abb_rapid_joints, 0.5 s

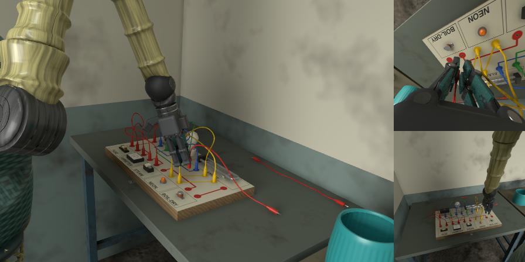R joints 155 -9 -14 141 -17 -9 78, 493 -351 137, 10 -30 -95, 94 35 -1, 11. Torso joints 574. Base. Camera -362 -818 566, 85 42 -33, 46 -89 5
MoveAbsJ [155.1,-8.9,-13.9,140.9,-17.4,-8.6,78.5], vmax, fine, tool0;
g_MoveTo 10.6;
Set_torso [574.1];
Set_base [0.0,0.0,0.0];

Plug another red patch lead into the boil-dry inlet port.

MoveAbsJ [147.6,-9.9,-14.1,140.5,-15.6,-1.5,79.3], vmax, fine, tool0;
g_MoveTo 5.2;
